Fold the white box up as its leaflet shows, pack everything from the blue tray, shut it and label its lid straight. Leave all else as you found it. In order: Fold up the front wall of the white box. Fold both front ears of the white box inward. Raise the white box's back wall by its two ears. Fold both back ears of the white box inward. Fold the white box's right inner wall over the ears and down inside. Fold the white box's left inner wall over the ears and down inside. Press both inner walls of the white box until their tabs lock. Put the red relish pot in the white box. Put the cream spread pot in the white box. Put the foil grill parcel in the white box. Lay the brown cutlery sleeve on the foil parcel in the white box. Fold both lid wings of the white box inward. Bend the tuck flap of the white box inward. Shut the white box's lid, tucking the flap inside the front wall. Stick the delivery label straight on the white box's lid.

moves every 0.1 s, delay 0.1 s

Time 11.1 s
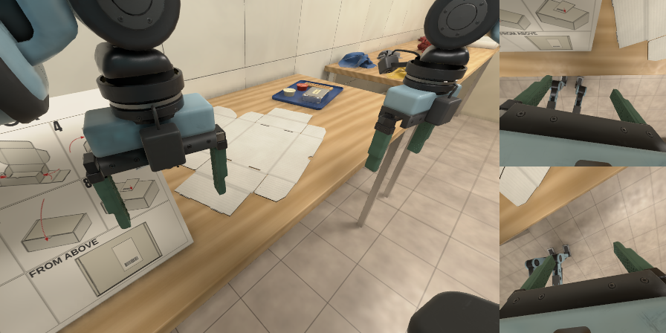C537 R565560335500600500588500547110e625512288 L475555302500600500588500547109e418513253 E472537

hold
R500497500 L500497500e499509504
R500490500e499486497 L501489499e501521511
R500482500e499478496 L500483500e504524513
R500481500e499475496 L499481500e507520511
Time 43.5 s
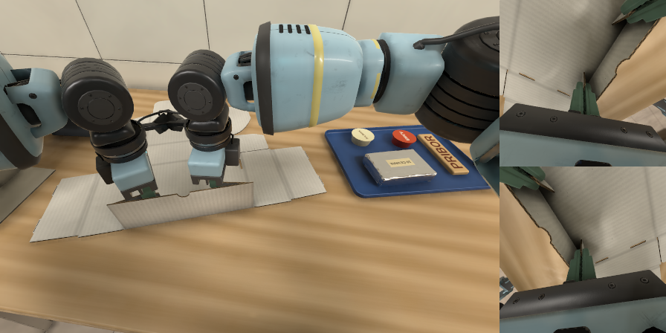C545 R484589321499600501507499600002e560527307 L453590315500600500546500411002e391528269 E490545

R506500498 L504502497
R509500497 L506502496500503500500
R511500496 L508502495
R512500495 L510502495500503500500
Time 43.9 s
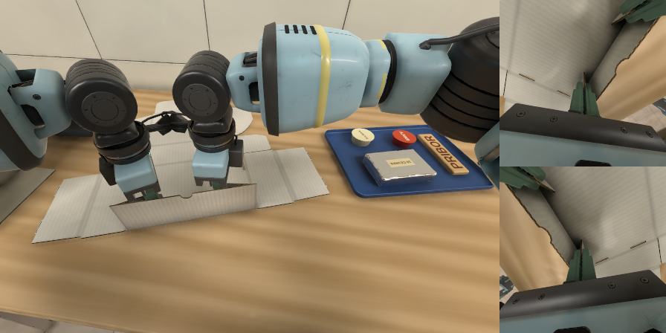C545 R486589320499600500507500600002e562527307 L455590314500600500544500410002e392528270 E490545

R512500495 L510502495500504499500
R512500495e510496499 L509502495
R511500496e509496499 L509502495500503500500
R510500496e509497499 L508502496500504500500
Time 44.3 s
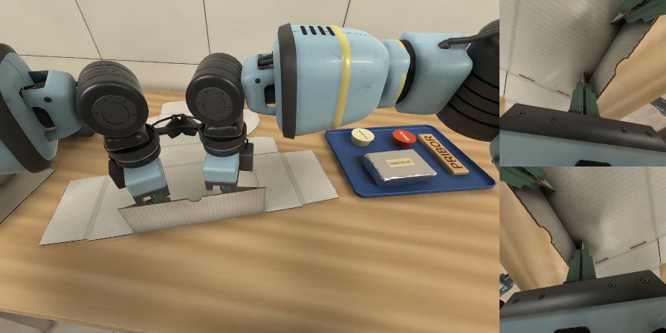C545 R491589317500600500508500600002e566526307 L459590313500600500542500409002e394528272 E490545

R507500497 L505502497
R504500498 L503502498
R503500499 L501502498500503500500
R502500499500497499500
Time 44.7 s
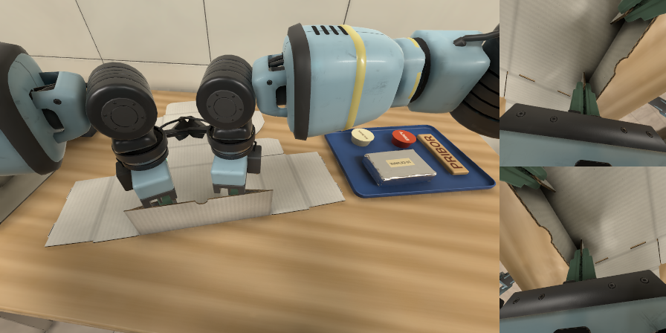C545 R493589316500600500508500600002e569525306 L462590312500600500541500409002e396527273 E490545

hold
R501500502500500499500 L498502500500500500500
R504500511500518500500 L493502509500482499500
R507501522500538500500 L486503518500462499500e497500498
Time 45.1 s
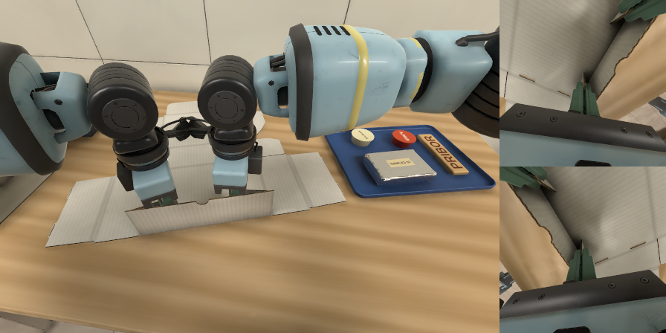C545 R494589316500600501508500600002e569525306 L462590312500600500541500409002e396527273 E490545

R514502528500551500500e506497499 L478504522500449500500e495497496
R519503528500555500500e511496498 L473505519500445500500e491498494
R523503522501554500500e516496498 L470505513500446500500e487499490
R525503517501550500500e518496497 L470505508501449500500e485499489
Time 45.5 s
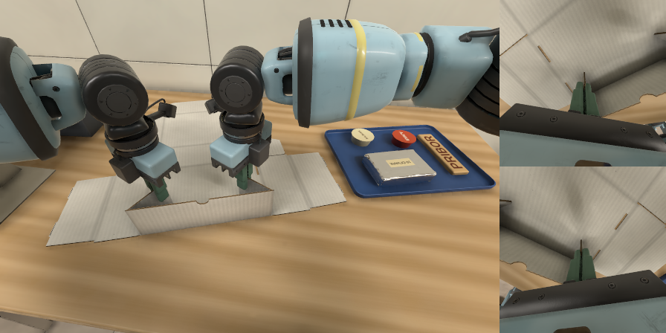C545 R498589326500600499569500573002e571525306 L455590319500600499589500454002e395527272 E490545

R521504512501540500500e517497497 L475506503501460500500e487499490
R516504507501528500500 L482506500501471500500e489501492
R508504504502515500500 L490506500501485500500
hold
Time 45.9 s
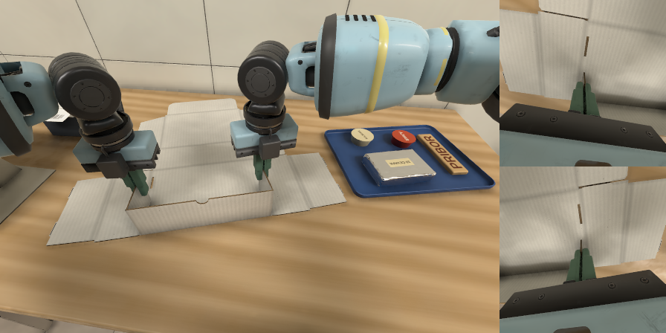C545 R507590331500600498598500522002e577523305 L445590321500600499599500512002e390526268 E490545

hold
hold
R501501501502502500523 L497504500501498500523
R502497502 L496499501501497500500
R505481507502502500500 L491483504
